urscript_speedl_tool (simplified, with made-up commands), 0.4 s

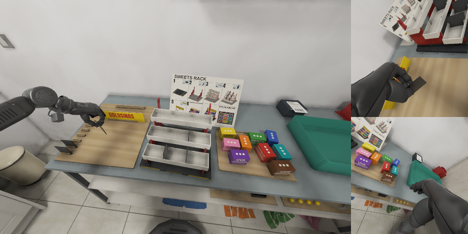R 491 319 37, 0 100 0, 38 0 92, 96, tips 15 -12 123, 21 106 124, 4 106 125, -13 107 122, -28 104 102. L -367 437 418, -5 100 4, -76 -1 -65, 0, tips 16 -42 123, 20 -56 123, 4 -54 120, -10 -40 66, -21 -39 60. Base. Camera 610, 0 68 73, 100 0 0

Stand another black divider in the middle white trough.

right: speedl(in_tool([-0.001, 0.001, 0.000, 0.00, 0.00, 0.00]), a=5)
right: rq_move(0)
right: set_thumb([0.000, 0.000, 0.000])
right: set_index([0.000, 0.000, 0.000])
right: set_middle([0.000, 0.000, 0.000])
right: set_ring([0.000, 0.000, 0.000])
right: set_little([0.000, 0.000, 0.000])
left: speedl(in_tool([0.155, -0.151, -0.049, 0.00, -0.07, 0.70]), a=5)
left: rq_move(255)
left: set_thumb([0.000, 0.000, 0.000])
left: set_index([0.000, 0.000, 0.000])
left: set_middle([0.000, 0.000, 0.000])
left: set_ring([0.000, 0.000, 0.000])
left: set_little([0.000, 0.000, 0.000])
set_base([0.000, 0.000, 0.000])
